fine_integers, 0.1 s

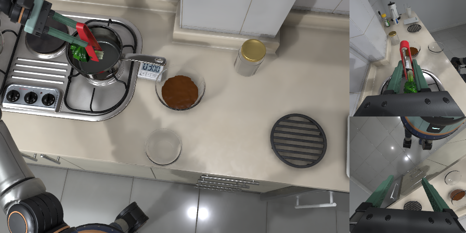R 330 -116 285, 0 0 -100, 0 100 0, 80. L 395 536 267, 58 -62 -53, -77 -63 -11, 25. Camera 305 39 976, 19 24 -95, 79 -62 0
33011,-11620,28489,-5,31415,-7,8000,39529,53557,26717,22221,-11414,12961,2535

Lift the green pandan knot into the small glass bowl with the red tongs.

33019,-11633,28485,5,31420,-6,8000,39651,49001,28092,21462,-11626,12732,1590
